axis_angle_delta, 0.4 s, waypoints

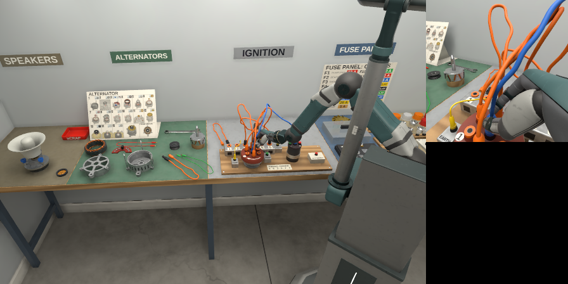R 79 646 1000, -41 50 -76, 67 73 12, 1, tips 16 34 124, 16 56 125, 6 44 72. Base. Camera -979 8 1895, 61 53 -58, 65 -76 -2

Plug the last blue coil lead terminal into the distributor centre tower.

position: -0.1 -0.2 -0.9; gripper: 0.0; thumb: 0.2 2.5 -1.0; index: 0.4 -2.3 -1.2; middle: 0.0 0.0 -0.4
base: 0.0 0.0 0.0
